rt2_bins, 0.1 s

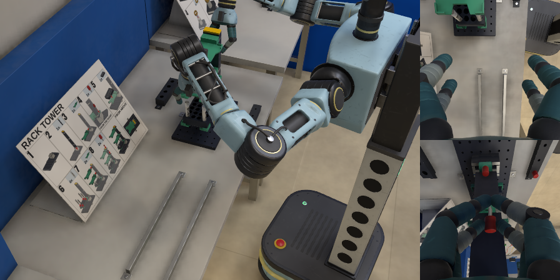R 515 -5 232, -12 45 -89, -98 -19 3, 0, tips 19 -5 130, 19 8 130, -19 15 131, -19 -14 131. L 389 319 285, 8 -33 -94, -98 -20 -1, 90, tips 18 53 131, 19 -53 131, -19 -53 131, -19 53 131. Base. Camera -171 1162 1117, 38 -61 -70, -85 -53 0

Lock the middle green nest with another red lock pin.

0 128 131 127 128 128 128 255 128 128 128 128 128 128 128 128 128 128 128 128 121 139 114 128 128 128 49 128 128 128 128 128 128 128 128 128 128 128 128 128 128 128
